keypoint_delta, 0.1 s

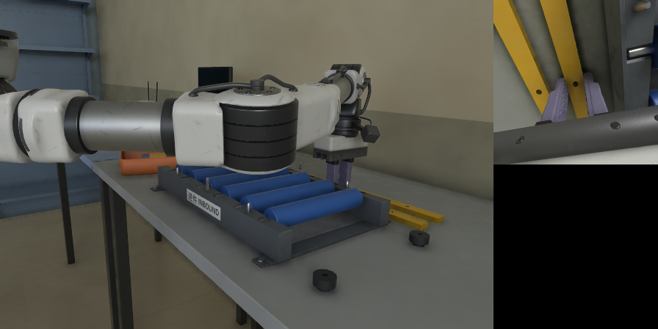R 193 230 719, 0 100 -1, -82 -1 -57, 22. Base. Camera 1043, 0 24 97, 100 -2 0

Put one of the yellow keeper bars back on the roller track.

R500496500491500494509500506
